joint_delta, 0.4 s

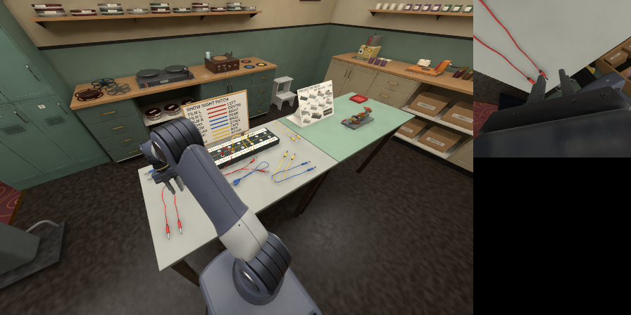R joints -16 55 64 1 88 34, 504 132 136, -43 -11 -90, -26 -94 24, 29. Torso joints 584. Base. Head -31 45. Camera 11 112 762, 60 -37 -71, -52 -85 0

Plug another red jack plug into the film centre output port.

R514651394657654367500 B500500500
